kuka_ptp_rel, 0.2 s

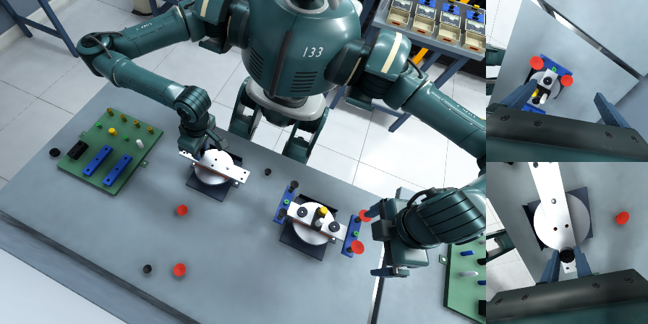R joints 81 41 -82 127 -94 97 -5, 341 -127 113, 1 -2 -100, 100 0 1, 26. L joints 93 70 -76 108 -83 107 -31, 407 346 216, -1 1 -100, 94 33 -1, 110. Torso joints 401. Base. Camera 629 108 757, -44 -15 -89, -43 90 6

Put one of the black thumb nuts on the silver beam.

R: PTP_REL {A1 -0.51, A2 0.03, A3 -0.38, A4 -0.03, A5 -0.73, A6 -0.35, A7 -0.09}
R: GRIP(15.8)
